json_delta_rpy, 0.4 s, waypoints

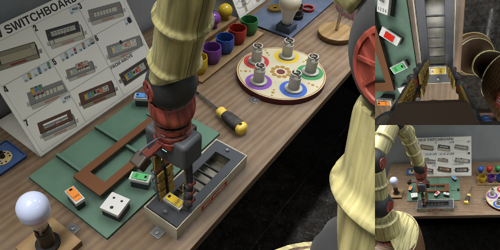R 421 -120 842, 0 0 -100, -100 -9 0, 43. Camera 27 243 1533, 51 -52 -68, -72 -69 -1

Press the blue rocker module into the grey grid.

{"arm": {"position": {"x": -0.7, "y": 0.7, "z": 1.5}, "rotation": {"roll": 0.0, "pitch": 0.1, "yaw": 0.0}, "grip": 0.43}}
